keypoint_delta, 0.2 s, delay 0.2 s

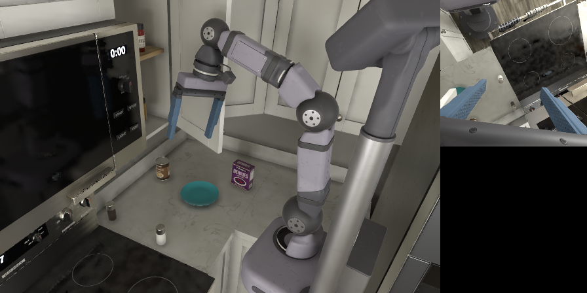R -62 421 764, -21 97 -8, -83 -22 -51, 110. Camera 996, 3 51 86, 100 -5 0

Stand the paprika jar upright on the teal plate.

R500512515467505466465474536
